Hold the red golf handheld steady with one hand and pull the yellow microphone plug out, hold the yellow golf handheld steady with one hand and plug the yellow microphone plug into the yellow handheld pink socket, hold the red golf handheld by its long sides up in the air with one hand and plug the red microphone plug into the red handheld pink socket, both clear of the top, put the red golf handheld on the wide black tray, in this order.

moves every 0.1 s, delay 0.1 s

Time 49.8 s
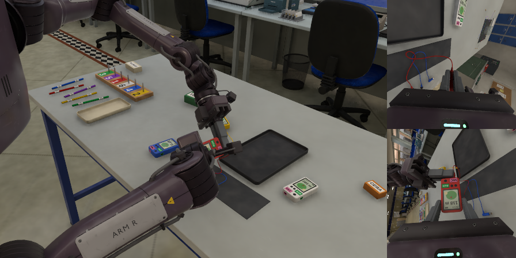C532 R509623423509553585539576448049e446599317 L525626433530559425540421454008e437547502

hold
L500499500500500499519
hold
R497499499
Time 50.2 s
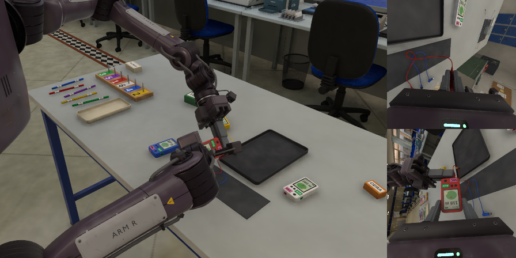C532 R509623423509553585539576448049e446599317 L525626433530559425539421454009e437547502

hold
R499498499
hold
L496495503
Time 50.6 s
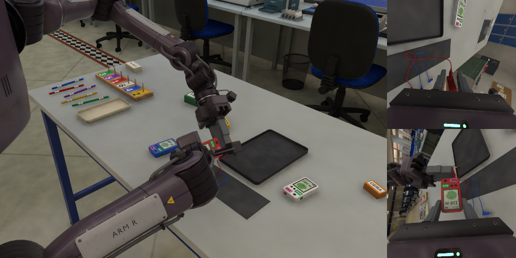C532 R508623423509553584538576448049e446599317 L525626433530559425539421454027e437547502

L492488512501501499500
R499499499500498498500 L488483519505504495500
R500500500498496494500 L485480522510510490500
R501501500496493490500 L484482519514515487500
